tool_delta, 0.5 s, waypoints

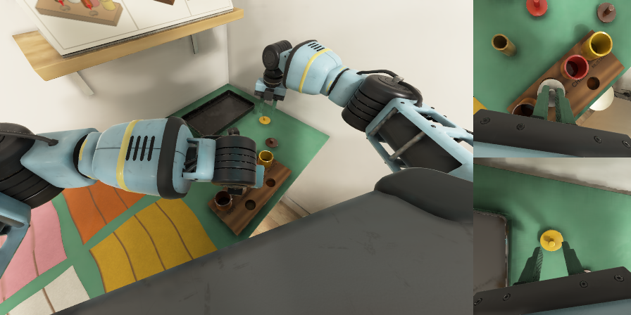R 127 421 544, 0 100 1, 94 0 -35, 35. L 7 401 209, 5 94 35, 99 0 -15, 13. Base. Head -19 54. Camera 481, 0 81 58, 100 0 0

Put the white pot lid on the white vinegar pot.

R500500500 L499500505500500500517 B500500500
